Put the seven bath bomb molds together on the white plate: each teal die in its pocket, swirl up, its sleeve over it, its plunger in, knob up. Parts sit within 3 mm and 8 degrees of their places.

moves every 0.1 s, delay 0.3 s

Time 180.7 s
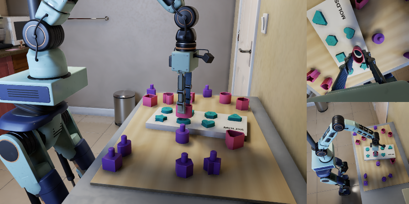C519 R525570456501600500457501410036e460444475

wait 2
R500502500
R500504500500499499500
R500505500
R500504500
R499505500
R500505500
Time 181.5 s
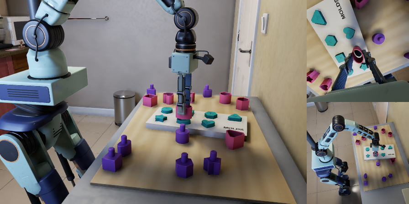C519 R525571456501600500457501410036e460444475

R500506500
R500506500
R500505500
R500504500
hold
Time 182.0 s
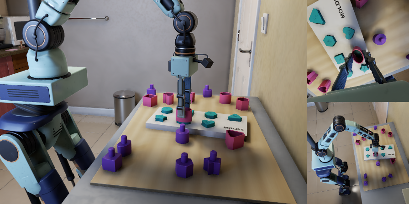C519 R525574456501600500458501409036e462446474

hold
hold
R500500500500500500511
hold
hold
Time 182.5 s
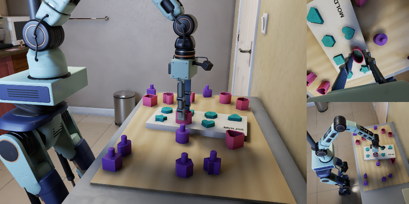C519 R525575456502600500458501409036e462446474

hold
R500496500
R500490500
R501482501
R502477503
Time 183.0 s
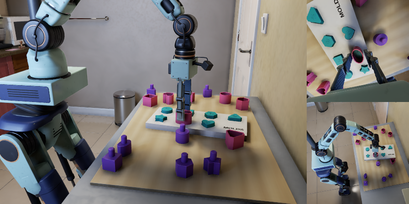C519 R525575456501600501458501409047e462446474

R508478511500498500500
R518484523500495499500
R528490533499493499500
R532496540499492498500
R534499543499491497518
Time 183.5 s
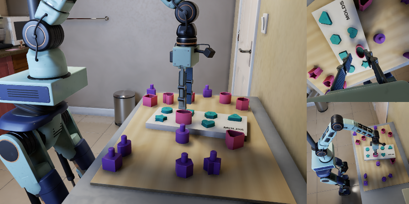C519 R529564461503600501461502408047e459443477

R534500544499490497500
R534500543500490498500
R536500545500490497500
R535500543500490497500
R534500543500490497500
